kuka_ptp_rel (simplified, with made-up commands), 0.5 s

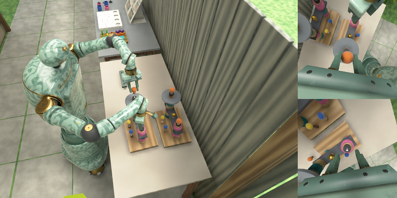R joints 107 35 -96 80 132 -109 87, 570 -218 251, 0 -1 -100, -12 -99 1, 48. L joints 114 9 -85 76 136 -103 33, 520 -43 370, 10 -25 -96, -93 -37 0, 33. Torso joints 304. Base. Camera 625 -856 1309, -1 62 -79, 100 2 0

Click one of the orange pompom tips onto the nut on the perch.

L: PTP_REL {A1 -1.99, A2 0.18, A3 -0.50, A4 1.52, A5 -2.68, A6 1.95, A7 -0.01}
L: GRIP(21.6)
